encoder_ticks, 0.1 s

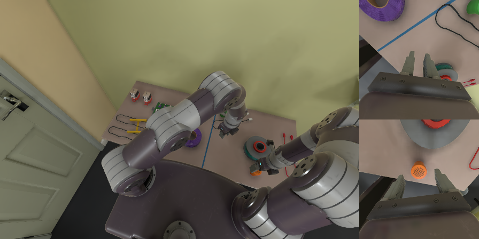R joints 26 25 61 92 0 3 130, 305 -310 87, -1 0 -100, 39 -92 -1, 77. L joints -39 62 2 87 1 29 -93, 419 -100 130, 0 0 -100, 75 -66 0, 26. Torso joints 836. Base. Camera 7 18 895, 48 15 -86, 30 -95 0
2348,2328,2743,3094,2052,2079,3531,77,1608,2750,2070,3043,2054,2377,992,26,836,0,0,2048

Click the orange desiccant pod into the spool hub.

2345,2348,2746,3080,2054,2071,3532,77,1608,2751,2069,3041,2054,2380,992,66,836,0,0,2048
